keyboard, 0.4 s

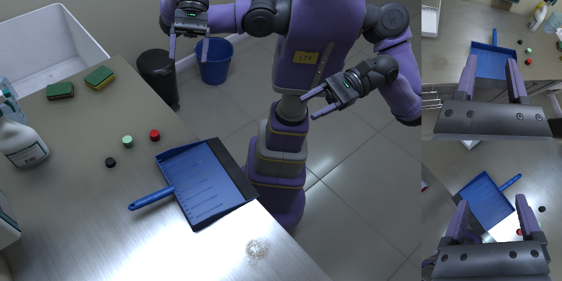R -50 459 558, -9 58 -81, -99 -11 3, 58. L 216 525 471, -89 24 -39, -44 -18 88, 36. Camera 843, 0 81 59, 100 0 0

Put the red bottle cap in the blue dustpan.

R> a35 f82 w16 i6 e13 l5 L> a39 f63 s25 i2 l11
